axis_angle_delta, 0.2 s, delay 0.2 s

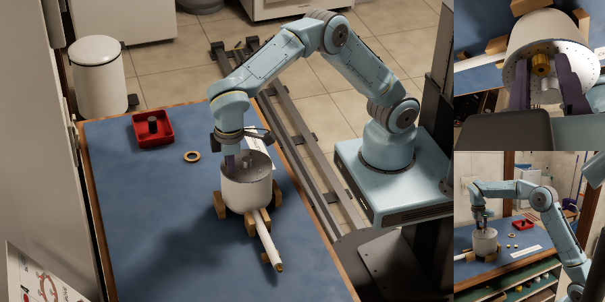R 587 229 1036, 0 1 -100, -10 -100 -1, 26. Camera 911 1550 2172, -18 -76 -62, -97 26 -3

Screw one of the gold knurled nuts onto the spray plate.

position: -1.0 -0.3 0.0; rotation: -0.01 0.00 1.00 49.5
